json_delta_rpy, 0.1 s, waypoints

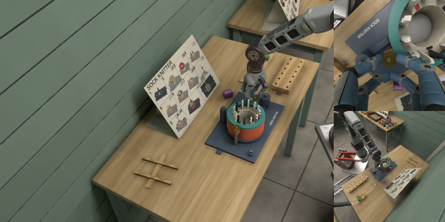R 669 -243 131, 0 0 -100, 94 33 0, 23, tips 18 -19 146, 18 20 146, -18 6 141, -18 -5 141. Camera 1029 940 1335, 2 -69 -72, -99 8 -10

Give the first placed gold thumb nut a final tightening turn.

{"arm": {"position": {"x": -0.1, "y": -0.6, "z": 1.0}, "rotation": {"roll": 0.0, "pitch": 0.0, "yaw": -2.5}, "grip": 0.05, "thumb": {"thumb_x": 0.0, "thumb_y": 30.6, "thumb_z": -15.8}, "index": {"index_x": 0.0, "index_y": -43.0, "index_z": -26.0}, "middle": {"middle_x": 0.0, "middle_y": -27.4, "middle_z": -18.6}, "ring": {"ring_x": 0.0, "ring_y": 27.3, "ring_z": -18.2}}}
